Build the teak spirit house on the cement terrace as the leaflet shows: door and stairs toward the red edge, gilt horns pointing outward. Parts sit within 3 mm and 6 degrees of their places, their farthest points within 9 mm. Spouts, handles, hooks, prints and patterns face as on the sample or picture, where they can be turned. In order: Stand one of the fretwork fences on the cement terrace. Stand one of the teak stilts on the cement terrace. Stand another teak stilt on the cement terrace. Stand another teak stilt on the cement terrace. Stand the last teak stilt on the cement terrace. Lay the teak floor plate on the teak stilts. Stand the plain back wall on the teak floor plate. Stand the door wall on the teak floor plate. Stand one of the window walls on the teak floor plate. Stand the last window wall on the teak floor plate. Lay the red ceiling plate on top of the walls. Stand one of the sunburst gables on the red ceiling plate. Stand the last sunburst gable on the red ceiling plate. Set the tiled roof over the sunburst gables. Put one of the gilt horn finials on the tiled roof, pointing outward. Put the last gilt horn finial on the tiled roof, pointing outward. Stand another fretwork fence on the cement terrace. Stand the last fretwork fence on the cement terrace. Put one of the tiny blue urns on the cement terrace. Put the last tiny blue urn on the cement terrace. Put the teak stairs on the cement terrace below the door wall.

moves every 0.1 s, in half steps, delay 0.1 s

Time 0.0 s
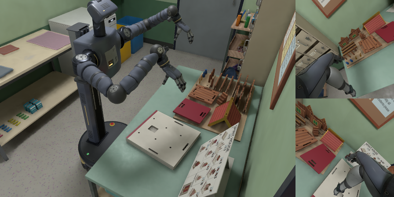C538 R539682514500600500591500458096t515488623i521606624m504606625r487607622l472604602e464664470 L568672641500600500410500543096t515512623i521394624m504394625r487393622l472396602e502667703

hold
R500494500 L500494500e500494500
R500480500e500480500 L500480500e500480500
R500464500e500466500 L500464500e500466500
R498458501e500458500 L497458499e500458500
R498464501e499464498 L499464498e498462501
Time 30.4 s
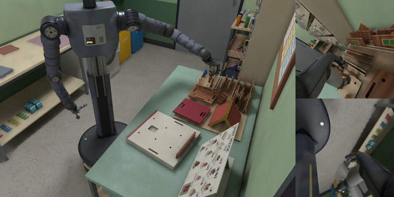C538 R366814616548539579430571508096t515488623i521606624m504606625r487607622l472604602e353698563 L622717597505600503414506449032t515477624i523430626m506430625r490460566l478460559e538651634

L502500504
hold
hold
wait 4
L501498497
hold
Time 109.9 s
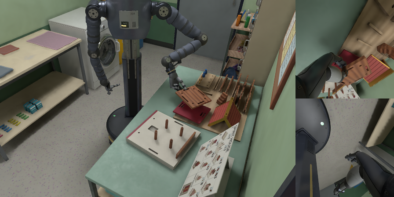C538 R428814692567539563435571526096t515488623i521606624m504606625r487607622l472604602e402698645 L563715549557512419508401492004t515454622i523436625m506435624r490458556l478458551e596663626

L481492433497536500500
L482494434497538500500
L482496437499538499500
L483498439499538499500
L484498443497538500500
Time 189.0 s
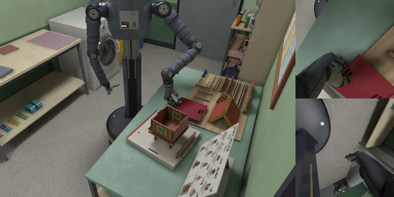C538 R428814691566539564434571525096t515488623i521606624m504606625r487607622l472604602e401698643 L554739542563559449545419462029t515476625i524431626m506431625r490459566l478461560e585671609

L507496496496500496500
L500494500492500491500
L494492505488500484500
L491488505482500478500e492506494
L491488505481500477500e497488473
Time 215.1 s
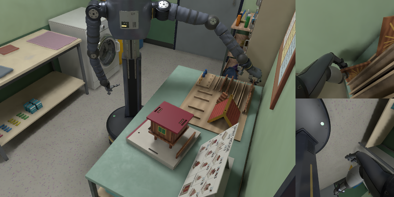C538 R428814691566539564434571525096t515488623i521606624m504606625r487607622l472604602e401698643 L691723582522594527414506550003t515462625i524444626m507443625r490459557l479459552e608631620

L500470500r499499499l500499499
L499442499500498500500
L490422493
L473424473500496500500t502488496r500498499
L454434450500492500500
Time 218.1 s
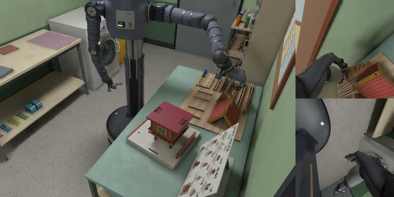C538 R437814699578539550441571538096t515488623i521606624m504606625r487607622l472604602e401698658 L622677502520594528410506543003t515462625i524444626m507443625r490457556l478458551e592617579

B500500431
B500500436
B500500444
B500500455
L504498501 B500500469
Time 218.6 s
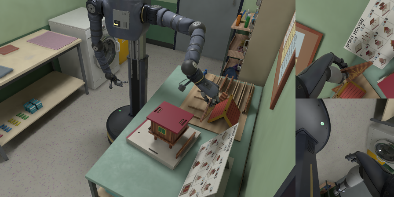C538 R449814707588539528452571552096t515488623i521606624m504606625r487607622l472604602e404698675 L579677469526594523424506564003t515462625i524444626m507443625r490457556l478458551e569617551

L506500502 B500500484
L508500502
hold
hold
hold
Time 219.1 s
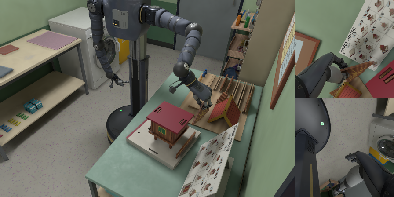C538 R453814708589539523455571554096t515488623i521606624m504606625r487607622l472604602e406698679 L569677463528594521428506569003t515462625i524444626m507443625r490457556l478458551e563617546

L497498501
hold
hold
hold
L490496497
L475490492500498500500
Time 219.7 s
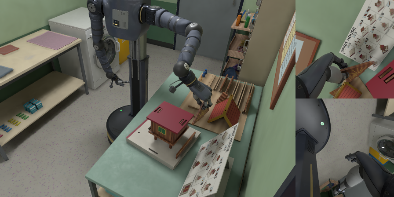C538 R452814708589539523455571554096t515488623i521606624m504606625r487607622l472604602e406698679 L569677464528594521428506569003t515462625i524444626m507443625r490457556l478458551e564617546

L453482483500496500500
L436480477500496500500
L426486474500492500500
L430492475500490500500
L447498483501492498500
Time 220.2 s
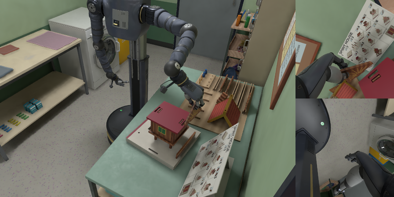C538 R452814708589539523455571554096t515488623i521606624m504606625r487607622l472604602e406698679 L558674460527594522426506567003t515462625i524444626m507443625r490457556l478458551e554616539

L468500490
L486500498
hold
hold
hold
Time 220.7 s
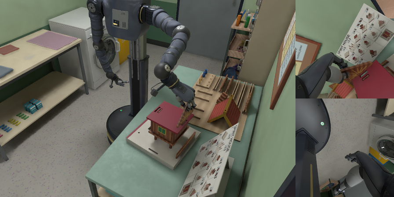C538 R452814708589539523455571554096t515488623i521606624m504606625r487607622l472604602e406698679 L548673456526594523422506563003t515462625i524444626m507443625r490457556l478458551e546617535

L497506501497498501500
L495514503497496501500
L497518503
L499518502
L500516500
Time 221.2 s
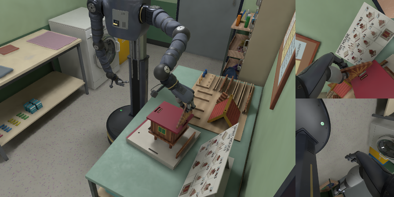C538 R452814708589539523455571554096t515488623i521606624m504606625r487607622l472604602e406698679 L547676457525594523421507561003t515462625i524444626m507443625r490457556l478458551e546618535

L500510500498500499500
L500504500
hold
hold
L499502502
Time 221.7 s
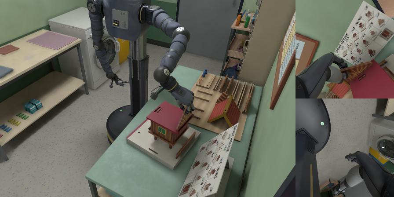C538 R452814708589539523455571554096t515488623i521606624m504606625r487607622l472604602e406698679 L547678457526594522421507561003t515462625i524444626m507443625r490457556l478458551e545619535

L497506501
L500508500
L500506500
L499506502
hold
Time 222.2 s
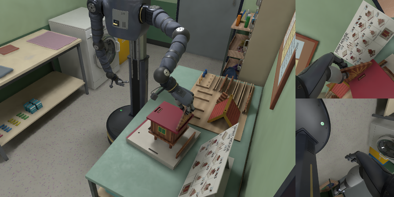C538 R452814708589539523455571554096t515488623i521606624m504606625r487607622l472604602e406698679 L547679457526594522421507561003t515462624i524444626m507443625r490457556l478458551e545619535

hold
L500504500t502491497i499505499m499504499
L500502500t501497499i500502499m500501499
Lt500501500i500499500m500499500
L499498502t500502500i500498500m500498500
L499488502t500503500i500496500m500497500
L500476500t500504500i500496500m500496500
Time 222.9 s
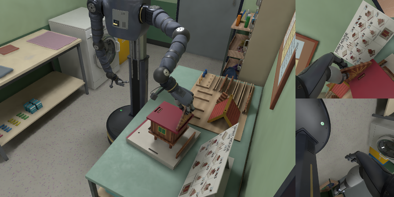C538 R452814708589539523455571554096t515488623i521606624m504606625r487607622l472604602e406698679 L547679457526594522421507561007t515464625i524442626m507442625r490457556l478458551e546619535

L500452500t500510500i500491500m500491500r500502504l501502503
L504438501499500502500m500493501r500501503l500501503
L522456503496506505500r500502507l500501504
L544490506493512508500r500501504l500501502
L563526508491516510500l501503504
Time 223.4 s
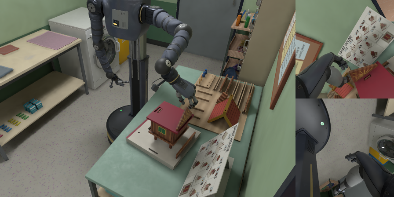C538 R452814708589539523455571554096t515488623i521606624m504606625r487607622l472604602e406698679 L548668457524595520423507563025t514474625i524433626m507433625r490458560l478459554e550615537

L569550507490518511500r500500502l501502503
L565558506492516512500r500500502
L555550505493512510500r500500502l500500502
L537536503494508506500r500500502
L522522503497504503500
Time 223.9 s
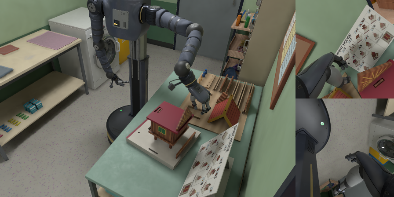C538 R453814708589539523455571554096t515488623i521606624m504606625r487607622l472604602e406698679 L564679458518598510431505572026t514474625i524432626m507433626r490459564l479462558e566618548

L510508501497502501500r500501501l500499501
hold
hold
B500500501
B500500508
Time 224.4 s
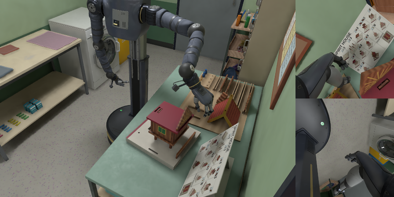C538 R452814708589539523455571554096t515488623i521606624m504606625r487607622l472604602e406698679 L568683459516599507433505574027t514474625i524432626m507433626r490460566l478461560e568619550

B500500521
L504500501 B500500536
R500500500 B500500549
L505502504 B500500559
L503500503 B500500566
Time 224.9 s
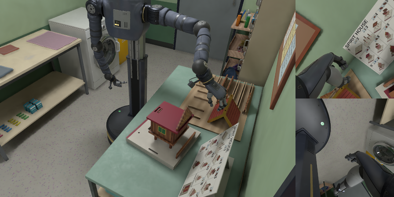C538 R446814705586539534449571548096t515488623i521606624m504606625r487607622l472604602e403698673 L591683472515598509425505565027t514474625i524432626m507433626r490460566l478461560e578619560

L501500503 B500500570
B500500572
B500500570
L500498500 B500500565
B500500556
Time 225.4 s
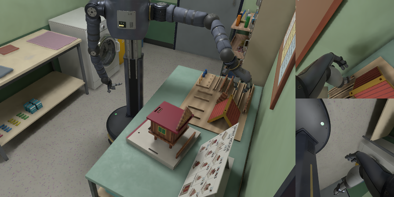C538 R433814696574539555438571533096t515488623i521606624m504606625r487607622l472604602e401698654 L635683510512599513410505543027t514474625i524432626m507433626r490460566l478461560e599619591

B500500545
L497500497 B500500532
L496500496 B500500518
hold
R500500500 L496498496
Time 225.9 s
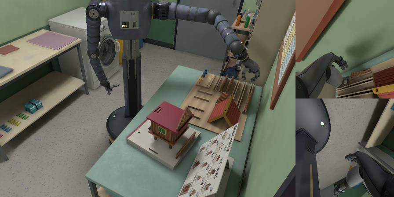C538 R428814691566539564434571525096t515488623i521606624m504606625r487607622l472604602e401698643 L652683533510599514405505531027t514474625i524432626m507433626r490460566l478461560e607619611

hold
hold
hold
L507508505499502501500
L514520509496504501500
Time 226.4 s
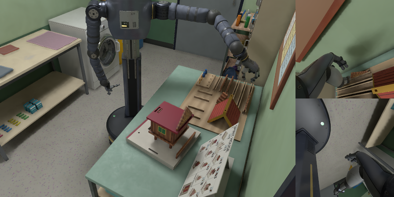C538 R428814691566539564434571525096t515488623i521606624m504606625r487607622l472604602e401698643 L652683532510599514405505532027t514474625i524432626m507433626r490460566l478461560e607619611

L528540518493508501500
L537556526491512502500
L545568532488514505500
L548574532487516507500
L547570533488514505500
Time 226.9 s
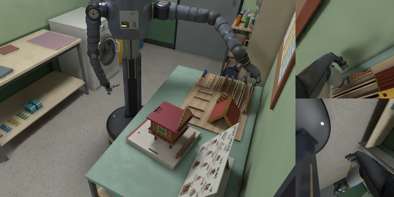C538 R428814691566539564434571525096t515488623i521606624m504606625r487607622l472604602e401698643 L661697538508600505409505540027t514474625i524432626m507433626r490460566l478461560e608622616

L541562530489512502500
L530544521491510502500
L518526513494506503500
L507510505497502500500
L501502501
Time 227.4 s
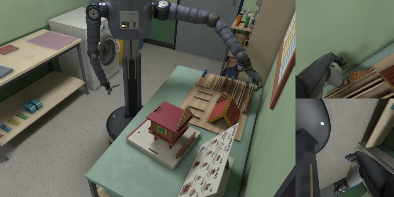C538 R428814691566539564434571525096t515488623i521606624m504606625r487607622l472604602e401698643 L669710543505600497413505548027t514474625i524432626m507433626r490460566l478461560e608626618

hold
hold
L500514500
L500528500
L497542500
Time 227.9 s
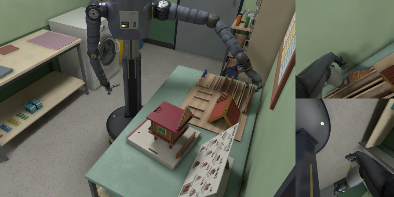C538 R428814691566539564434571525096t515488623i521606624m504606625r487607622l472604602e401698643 L669712543505600497413506548027t514474625i524432626m507433626r490460566l478461560e608627617

L499550499
L500546500
L500534500
L500516500
hold
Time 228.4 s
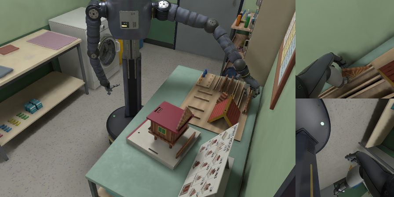C538 R428814691566539564434571525096t515488623i521606624m504606625r487607622l472604602e401698643 L669723543505600497413506548027t514474625i524432626m507433626r490460566l478461560e605633612

hold
L499500499
Lt501495500i500506500m500505500
Lt501494500m500506500
Lt500494500i500507500m500506500
Lt500495500i500507500m500506500
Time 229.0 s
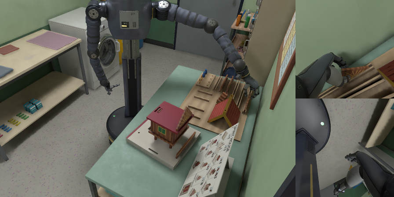C538 R428814691566539564434571525096t515488623i521606624m504606625r487607622l472604602e401698643 L669723543505600497413506548019t515471625i524437626m507437626r490460566l478461560e605634611

Lt500495500i500507500m500506500
Lt500495500i500507500m500506500
Lt500495499i500507499m499506499
Lt500498499i499503499m499502499
Lt500494498i499504498m499502498l501500499
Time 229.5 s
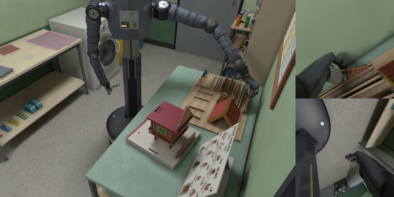C538 R428814691566539564434571525096t515488623i521606624m504606625r487607622l472604602e401698643 L669723543505600497413506548005t515465625i524445626m507445626r490460566l478461560e605634611

Lt501488496i498505498m500503498r500500497l501500497
Lt501486496i499506498m500505498
Lr500500497
Lt501488496i498507497r500500497l501500497
hold
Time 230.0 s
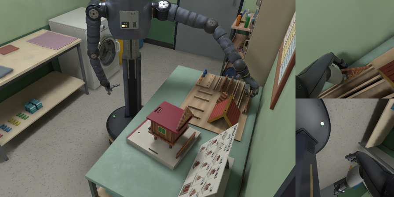C538 R428814691566539564434571525096t515488623i521606624m504606625r487607622l472604602e401698643 L669723543505600497413506548003t515464624i524445626m506445625r490460563l479461557e605634611

Lr500500497
Lr500500497l500500498
hold
Lr500499498l500500498
L499496501
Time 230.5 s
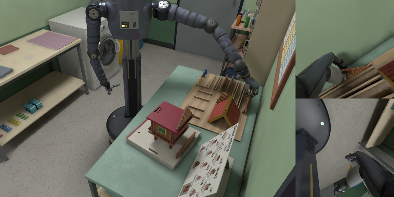C538 R428814691566539564434571525096t515488623i521606624m504606625r487607622l472604602e401698643 L669723543505600497413506548003t515464624i524446626m506445625r490461559l479461553e605634611

L499484501
L500468500r499499499l500499499
L497440500
L493416498
L473406492r500499499l500499499
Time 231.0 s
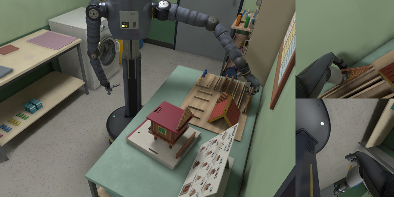C538 R428814691566539564434571525096t515488623i521606624m504606625r487607622l472604602e401698643 L669716543505600497413506548003t515464624i524446626m506445625r490459557l479460552e607629615

L451410482500502500500
L440414476
L435420473501502501500r500498499l500499500
L426430470501504501500
L419442468
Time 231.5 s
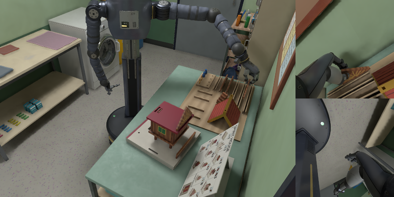C538 R428814691566539564434571525096t515488623i521606624m504606625r487607622l472604602e401698643 L657692538506600497413506549003t515464624i524446626m506445625r490458556l478459551e610621626

L411464465500502500500
L404482461500504500500
L401494460e497496467
L401500460501502501500e493498460
L401504460501502501500e489500453
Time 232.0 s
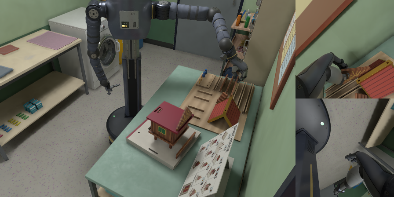C538 R428814691566539564434571525096t515488623i521606624m504606625r487607622l472604602e402698643 L635683530506600497415507551003t515464624i524446626m506445625r490457556l478458551e610620623

L401512460500504500500e488502449
L404522461
L407534463501502501500
L414542468501502501500
L423544470
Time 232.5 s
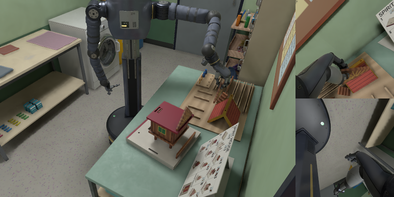C538 R428814691566539564434571525096t515488623i521606624m504606625r487607622l472604602e402698643 L605688518505600497416506554003t515464624i524446626m506445625r490457556l478458551e605621608

L444534478499502501500
L467522487
L486510497500502500500
L497502500
hold
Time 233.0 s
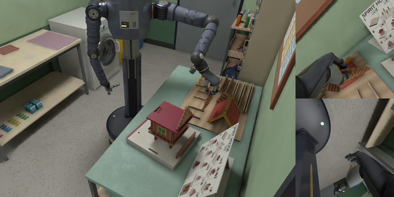C538 R428814691566539564434571525096t515488623i521606624m504606625r487607622l472604602e402698643 L592696513505600497416506555003t515464624i524446626m506445626r490457556l478458551e601624599

hold
hold
L499498501
R500490500e499490499 L499488501e500488500
R500474500e499474499 L500474500e499472499
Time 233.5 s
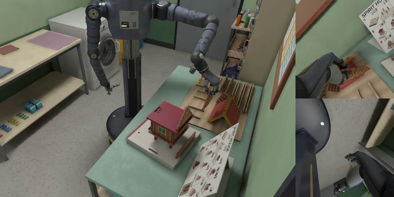C538 R428814691566539564434571525096t515488623i521606624m504606625r487607622l472604602e402698643 L592696513505600497417506555003t515464624i524446626m506445626r490457556l478458551e601624599

R500460500e492460497 L500460500e500460500
R500450500e476454492 L500450500e501456501
R499448499e473454492 L500448500e501456501
R500454500e492456497 L500454500e500458500
R501462501e508460503 L499462501e499458499
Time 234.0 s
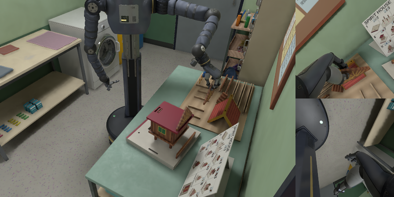C538 R428802691566539564434571525096t515488623i521606624m504606625r487607622l472604602e397688642 L592683513505600497417506555003t515464624i524446626m506445626r490457556l478458551e601614599

R501472501e532466511 L501472501e497462497
R501486501e529480511
hold
hold
hold
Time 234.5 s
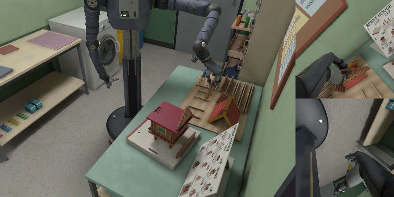C538 R428797691566539564434571525096t515488623i521606624m504606625r487607622l472604602e402681643 L592679513505600497417506555003t515464624i524446626m506445626r490457556l478458551e601607599

hold
L487496495
L472494490
L446488479
L425486469500502500500
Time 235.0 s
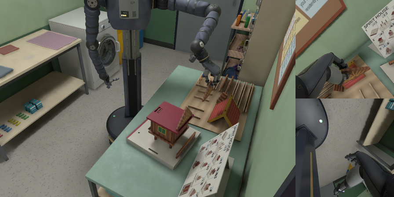C538 R428797691566539564434571525096t515488623i521606624m504606625r487607622l472604602e402681643 L589678512505600497417506555003t515464624i524446626m506445626r490457556l478458551e600607597

L410484464
L407484463500502500500
L404484463
L404488463500502500500
L405492462500504500500
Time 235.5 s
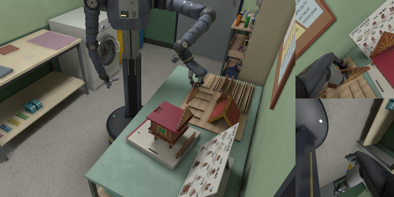C538 R428797691566539564434571525096t515488623i521606624m504606625r487607622l472604602e402681643 L563674501505600496418506556003t515464624i524446626m506445626r490457556l478458551e589608582

L405494462500504500500
L403496462500504500500
L404498463499504499500
L404500463
L407500463500502500500
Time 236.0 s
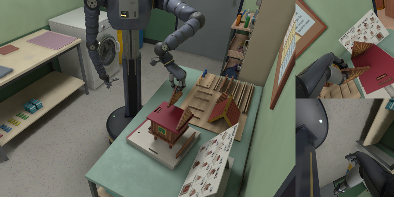C538 R428797691566539564434571525096t515488623i521606624m504606625r487607622l472604602e402681643 L540673492505600496420506559003t515464624i524446626m506445626r490457556l478458551e571610567

L411500465500504500500
L416500468
L439500478
L464500487
L486498494
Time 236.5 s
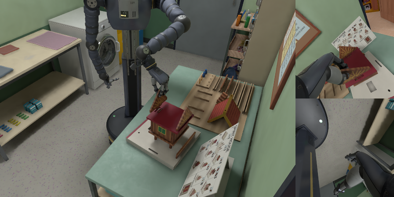C538 R428797691566539564434571525096t515488623i521606624m504606625r487607622l472604602e402681643 L516673482506600496421507561003t515464624i524446626m506445626r490457556l478458551e549611558

hold
hold
L500500500i499506498m499506497
hold
L501508499503500500500
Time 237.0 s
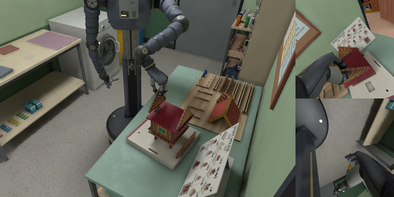C538 R428797691566539564434571525096t515488623i521606624m504606625r487607622l472604602e402681643 L515673482505600496421507561003t515464624i524446626m506445625r490457556l478458551e547611557

L503516497506498500500
L503520497
L501520499
L503516500
L501512501
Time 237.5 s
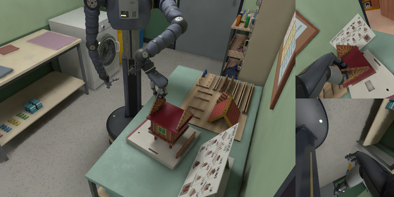C538 R428797691566539564434571525096t515488623i521606624m504606625r487607622l472604602e402681643 L515678481505600499420505560003t515464624i524445626m506445625r490457556l478458551e545613557

hold
hold
hold
L500506500
L500508500
L500510500500502500500
